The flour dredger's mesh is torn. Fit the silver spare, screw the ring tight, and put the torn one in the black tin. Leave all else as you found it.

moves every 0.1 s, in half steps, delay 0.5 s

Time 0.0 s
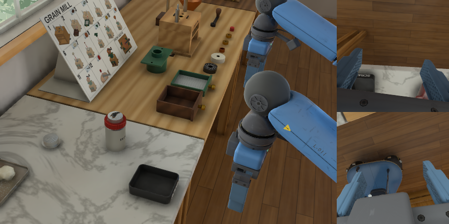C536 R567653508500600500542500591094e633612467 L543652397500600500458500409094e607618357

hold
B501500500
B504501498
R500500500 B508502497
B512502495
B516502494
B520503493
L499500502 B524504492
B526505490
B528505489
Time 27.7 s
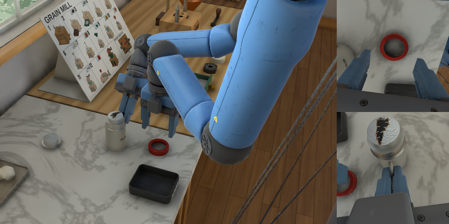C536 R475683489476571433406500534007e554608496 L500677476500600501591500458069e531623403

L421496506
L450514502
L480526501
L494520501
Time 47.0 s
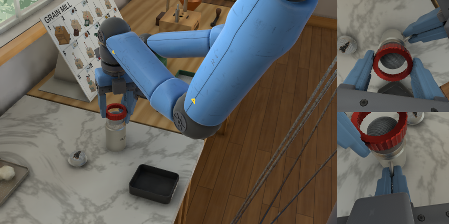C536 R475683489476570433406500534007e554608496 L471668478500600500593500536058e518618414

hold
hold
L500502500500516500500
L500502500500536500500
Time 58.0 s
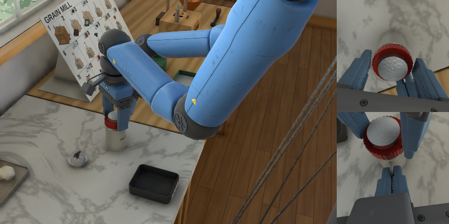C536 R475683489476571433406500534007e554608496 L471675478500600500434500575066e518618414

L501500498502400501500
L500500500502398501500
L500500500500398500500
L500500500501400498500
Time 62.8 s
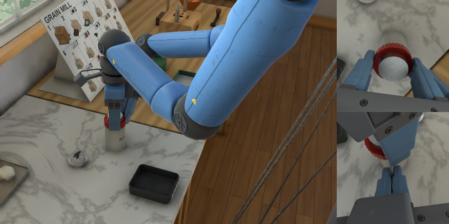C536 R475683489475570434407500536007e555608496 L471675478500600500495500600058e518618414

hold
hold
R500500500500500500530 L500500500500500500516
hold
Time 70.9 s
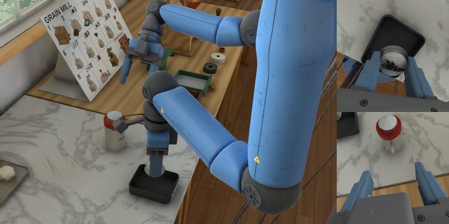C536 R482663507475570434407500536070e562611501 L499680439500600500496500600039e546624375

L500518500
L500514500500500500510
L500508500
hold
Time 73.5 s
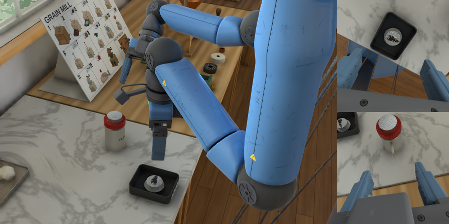C536 R482663507475570434407500536070e562611501 L499659439499600500496500600094e545624377

hold
hold
hold
hold
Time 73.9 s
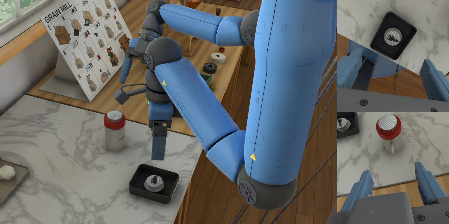C536 R482663507475570434407500536070e562611501 L499659439499600500496500600094e545624377

hold
hold
hold
hold
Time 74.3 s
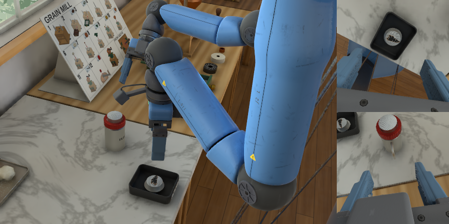C536 R482663507475570434407500536070e562611501 L499659439499600500496500600094e545624377

done
